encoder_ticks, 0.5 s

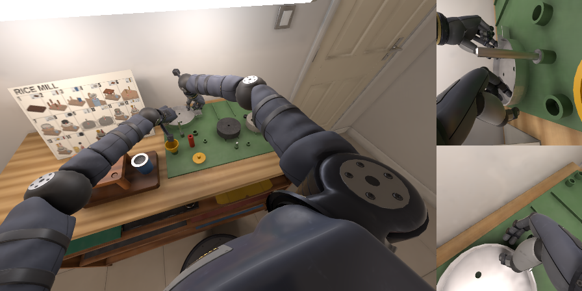R joints 84 23 -103 43 69 -64 116, 763 -294 38, 29 31 -91, 21 -94 -25, 24, tips 15 27 125, 23 66 126, 6 66 125, -10 40 66, -22 39 60. L joints 73 -7 -87 44 52 -34 -22, 720 -131 38, 58 17 -80, -28 96 0, 12, tips 15 -27 125, 15 -66 126, 6 -43 74, -10 -40 66, -22 -39 60. Torso joints 706. Base. Head -34 52. Camera 114 -42 551, 52 -35 -78, -56 -83 0
3006,2314,879,2537,2838,1320,3368,24,15,27,125,23,66,126,6,66,125,-10,40,66,-22,39,60,2884,1970,1053,2545,2643,1659,1803,12,15,-27,125,15,-66,126,6,-43,74,-10,-40,66,-22,-39,60,706,0,0,2048,1664,2635

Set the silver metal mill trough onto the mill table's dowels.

2999,2309,879,2529,2835,1326,3368,17,15,32,125,23,61,126,6,61,125,-10,40,67,-21,39,60,2878,1965,1052,2537,2639,1666,1802,7,15,-33,125,15,-61,126,6,-43,74,-10,-40,66,-21,-39,60,706,0,0,2048,1664,2634
